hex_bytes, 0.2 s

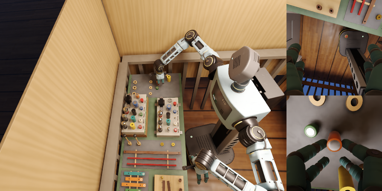R -8 1309 924, 0 100 0, -8 0 100, 22, tips 19 -19 131, 19 20 131, -19 18 131, -19 -17 131. L 165 1057 167, 0 100 0, -19 0 98, 112, tips 19 66 131, 19 -66 131, -19 -66 131, -19 66 131. Base. Camera 2176, -10 85 51, 99 12 0

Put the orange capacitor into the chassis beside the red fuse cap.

8007FE7E9800800800F2B8008447E38007847D08007837CC80087C7CC800800800800800800000800800800800800800800800800800800800800800800
